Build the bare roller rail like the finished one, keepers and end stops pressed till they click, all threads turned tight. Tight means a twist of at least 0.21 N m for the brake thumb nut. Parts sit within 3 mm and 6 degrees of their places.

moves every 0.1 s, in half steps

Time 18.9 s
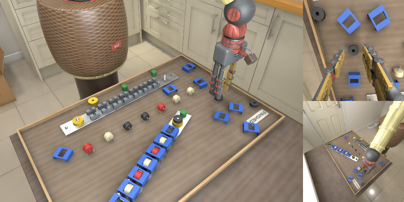C542 R561633413500600500417500445043e500491460

hold
R499508502
R499520502
R497524501
R498518499500500500474
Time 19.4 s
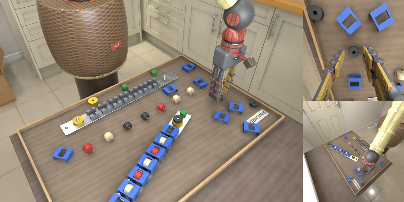C542 R561637413500600500417500445043e501494459

R497510501
R497506501
hold
hold
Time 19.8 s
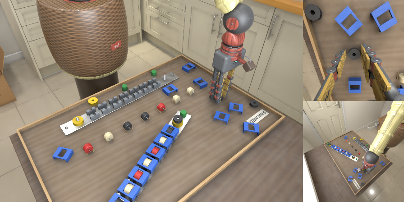C542 R561639413500600500417500445032e501496459

hold
hold
hold
hold
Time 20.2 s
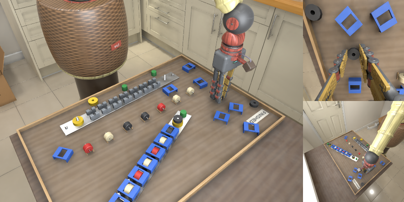C542 R562639413500600500417500445028e501496459

R497484501
R494472499
R479460497498502499500
R461458493500506500500
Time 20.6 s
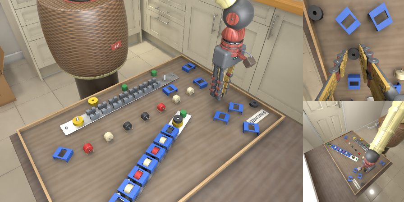C542 R560635413500600499416500445028e499492460

R436466485500512500500
R415478479502516501500
R397488475502518501500
R385490472500520500500
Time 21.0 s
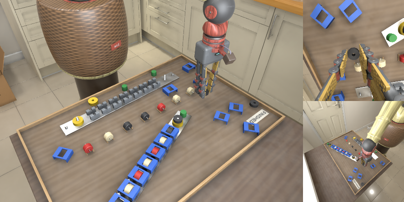C542 R543630409501600500411500455028e490483458

R378494473499522502500
R378494473499522502500
R378496473501520503500
R378496473501520503500
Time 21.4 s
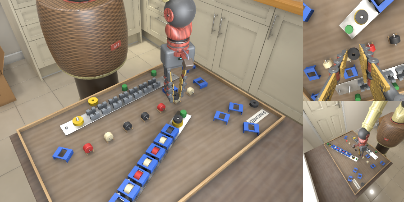C542 R517629403501600500405501470028e476477453

R380496472499520502500
R380496472499520502500
R380498474499522502500
R380496474499522502500
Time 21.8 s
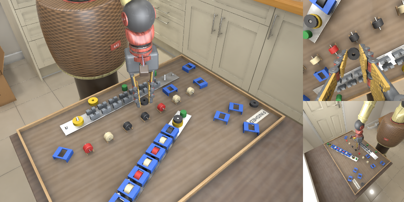C542 R491629396501600500401501485028e462473449

R380496474499520502500
R380496472499520502500
R380498474501522503500
R382498473499522502500
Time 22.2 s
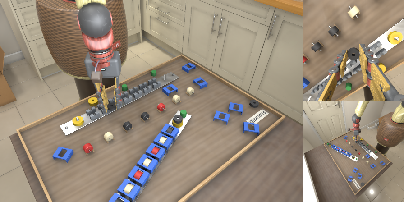C542 R464629390501600500400501501028e447472445

R392500475499520502500
R406502480499516502500
R428502484498514504500
R448502489498512504500
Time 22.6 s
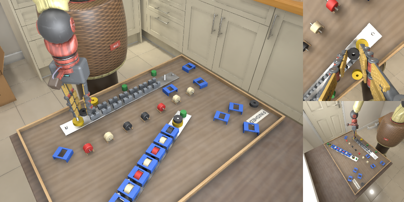C542 R444630385501600500401501514028e435473442

R468500494499506502500
R481500498
R491498500500502500500
hold
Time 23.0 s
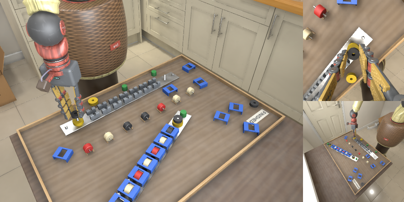C542 R439631384500600500402500518028e433473441

hold
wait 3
R503496504
hold
hold
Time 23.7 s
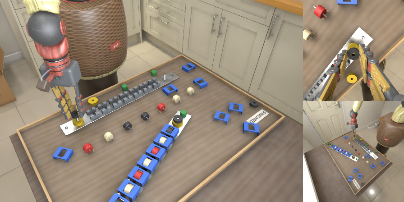C542 R439631384500600500402500518028e433473441

hold
R498500504
R500506504
R501508503
R499506502
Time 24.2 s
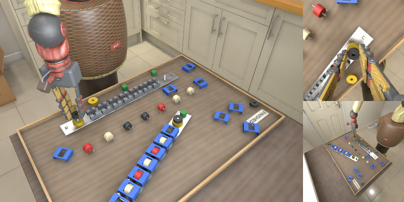C542 R439632384500600500402500518028e433474440

R500508500
R500510500
R500512500
hold
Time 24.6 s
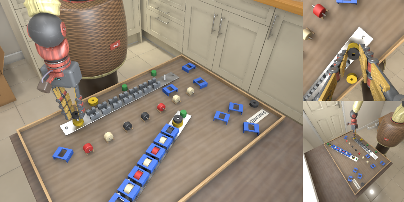C542 R439632384500600500402500518028e433475440

hold
R499500502
R499492502
R499490502
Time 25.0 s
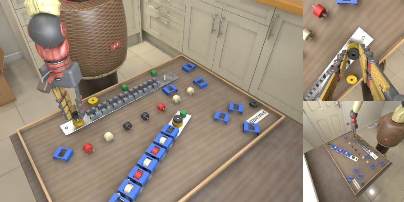C542 R439632384500600500402500518028e433474440

R500488504
hold
hold
hold
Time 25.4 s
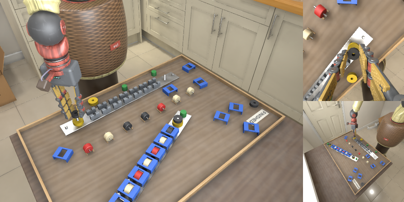C542 R439631384500600500402500518028e433473441

R499498502
hold
hold
R498502504
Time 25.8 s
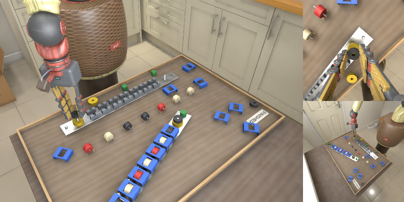C542 R439631384500600500402500518028e433473441

R498506504
R499508502
R499506502499500502500
R499510502
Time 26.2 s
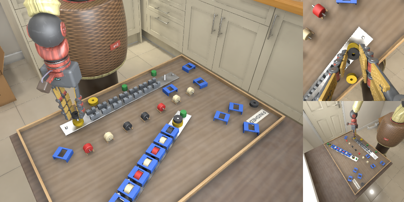C542 R439632384500600500402500518028e433474440

R499512502
hold
hold
R499502502
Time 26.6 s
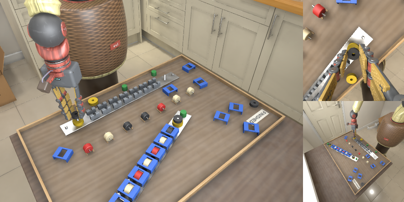C542 R439632384500600500402500518028e433474440

R499492502
R499490502
R500490504
hold
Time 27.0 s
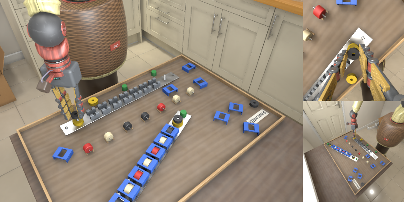C542 R439631384500600500402500518028e433473441

hold
hold
hold
R500502500
